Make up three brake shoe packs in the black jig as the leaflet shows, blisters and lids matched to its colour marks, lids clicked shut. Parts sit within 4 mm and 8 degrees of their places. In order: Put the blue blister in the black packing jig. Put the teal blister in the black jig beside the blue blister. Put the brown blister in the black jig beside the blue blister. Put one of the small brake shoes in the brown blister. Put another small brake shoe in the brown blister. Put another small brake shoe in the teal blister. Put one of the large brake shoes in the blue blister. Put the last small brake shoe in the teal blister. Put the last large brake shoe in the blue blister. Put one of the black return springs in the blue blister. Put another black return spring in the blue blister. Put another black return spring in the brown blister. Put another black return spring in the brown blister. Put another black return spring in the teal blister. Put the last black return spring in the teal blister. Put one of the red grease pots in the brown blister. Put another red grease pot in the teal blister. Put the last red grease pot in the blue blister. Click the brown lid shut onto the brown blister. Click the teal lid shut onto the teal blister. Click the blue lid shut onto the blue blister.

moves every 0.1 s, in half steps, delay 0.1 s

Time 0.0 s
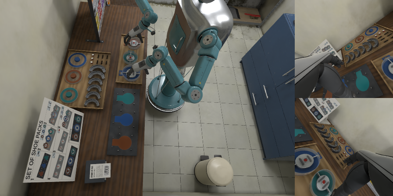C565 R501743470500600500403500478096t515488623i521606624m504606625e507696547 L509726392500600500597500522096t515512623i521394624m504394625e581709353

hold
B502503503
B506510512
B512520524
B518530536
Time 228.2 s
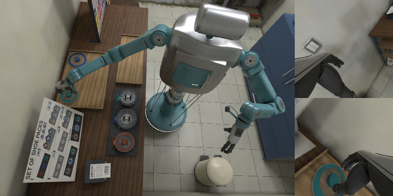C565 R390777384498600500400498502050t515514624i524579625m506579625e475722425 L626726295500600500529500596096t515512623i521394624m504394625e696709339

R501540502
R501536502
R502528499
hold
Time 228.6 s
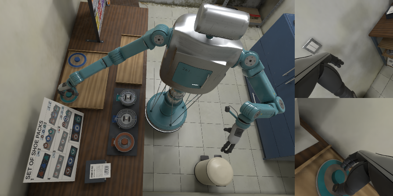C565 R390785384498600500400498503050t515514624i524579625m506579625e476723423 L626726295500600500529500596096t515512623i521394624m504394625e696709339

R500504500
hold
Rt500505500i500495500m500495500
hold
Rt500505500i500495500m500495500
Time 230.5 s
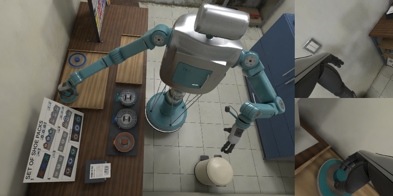C565 R390780384498600500400498503034t515522624i524571626m507571625e476723425 L626726295500600500529500596096t515512623i521394624m504394625e696709339

R547430498500472500500t501514497i499493498m499492498
R583456495500448497500t501516497i499492498m499491498
R607476497500434497500t501518496i499491498m500490497
R617484497499430498500t501519496m500490497
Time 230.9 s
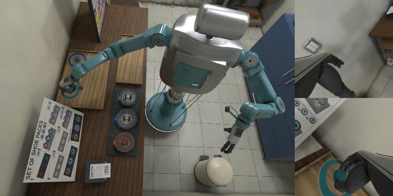C565 R403767383498600500403498477033t515522624i524570625m506571625e479724445 L626726295500600500529500596096t515512623i521394624m504394625e696709339

R619490495499430498500
R619492495500432497500
R619496495500432497500
R619498495499430498500
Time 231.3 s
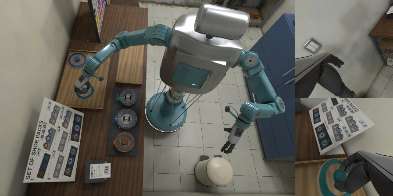C565 R428765383498600499426498433033t515522624i524570625m506571625e487724462 L626726295500600500529500596096t515512623i521394624m504394625e696709339

R619500495499430498500
R619502495500430497500
R619504495500432497500
R619508495499434498500
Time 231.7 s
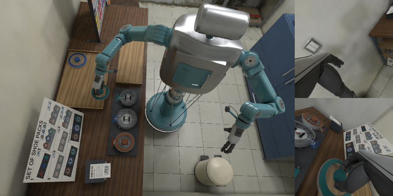C565 R450765382499600499463498407033t515522624i524570625m506571625e491721469 L626726295500600500529500596096t515512623i521394624m504394625e696709339

R619512495499432498500
R617514497500430497500
R612514496500432497500
R603514495500438497500
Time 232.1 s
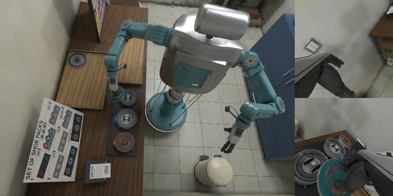C565 R478767381500600498518499402033t515522624i524570625m506571625e491716474 L626726295500600500529500596096t515512623i521394624m504394625e696709339

R579510496499454498500
R549506497499470498500
R523504500t501516496i499492498m500492497
R507502499502496499500t500513498i499494499m500493498
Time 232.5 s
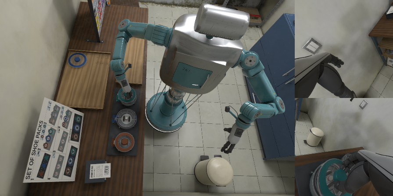C565 R492769381500600498545498411033t515522624i524570625m506571625e489715472 L626726295500600500529500596096t515512623i521394624m504394625e696709339

hold
Rt500513497
R500502500t501514497
R500514500
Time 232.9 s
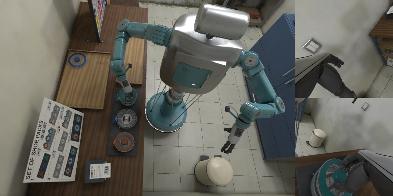C565 R493769381501600499547499412034t515522625i524570625m506571625e488715472 L626726295500600500529500596096t515512623i521394624m504394625e696709339

R500526500498500501500
R503534500
R503534500498500501500
R500528500
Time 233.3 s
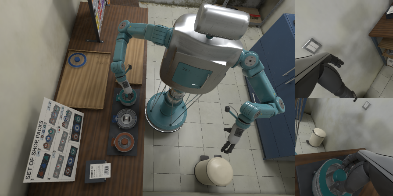C565 R494774381500600498547498412034t515522624i524570625m506571625e489717471 L626726295500600500529500596096t515512623i521394624m504394625e696709339

R500522500
R500518500
R500516500
R498520501t501516496i499493498
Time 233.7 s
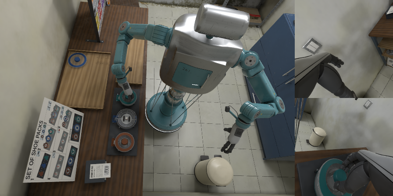C565 R494779381500600498547498412034t515522624i524570625m506571625e490718471 L626726295500600500529500596096t515512623i521394624m504394625e696709339

R498522501t502518496i499492498m500492498
R498524501t502520495m500491497
Ri499492498
hold
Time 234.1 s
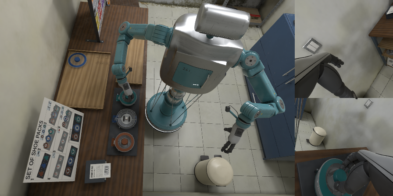C565 R494779381499600498547499412034t515521624i524570625m507570625e489718470 L626726295500600500529500596096t515512623i521394624m504394625e696709339

hold
R500510503
R500502503t501516497i499494499m499494498
R498500501t500505500i500498500m500498500
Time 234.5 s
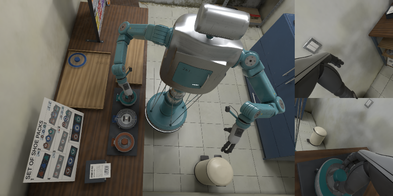C565 R494779381499600499547499412033t515521624i524570625m507570625e489718470 L626726295500600500529500596096t515512623i521394624m504394625e696709339

Rt500499500i500501500m501500500
Rt500498500m500501500
Rt500498500i500501500m500501500
Rt500497500i500502500m500502500
Rt500494500i500506500m500506500
